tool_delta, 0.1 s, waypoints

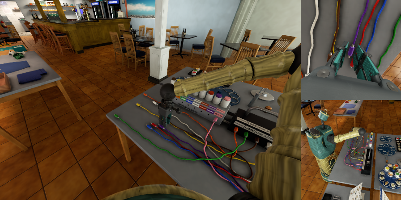R 91 541 457, 0 100 0, -66 0 -75, 26. Base. Camera 1425, 0 62 78, 100 0 0

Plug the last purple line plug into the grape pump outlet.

R500507525500500500497 B501500500
